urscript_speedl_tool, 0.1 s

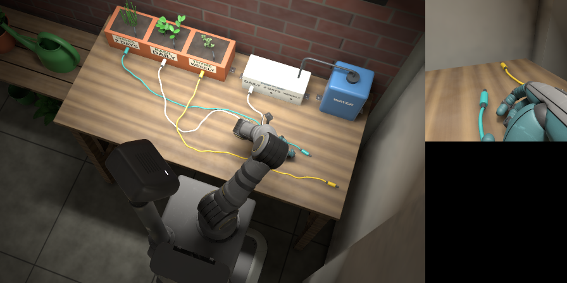R 268 1706 676, 60 70 37, 52 0 -85, 17, tips 14 18 90, 14 60 91, 6 36 63. Base. Camera 2570, -1 93 38, 100 1 0

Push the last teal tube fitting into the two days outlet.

speedl(in_tool([0.031, 0.017, -0.004, -0.46, 0.02, 0.41]), a=5)
rq_move(200)
set_thumb([0.000, 0.000, 0.000])
set_index([0.000, 0.000, 0.000])
set_middle([0.000, 0.000, 0.000])
set_base([0.000, 0.000, 0.00])
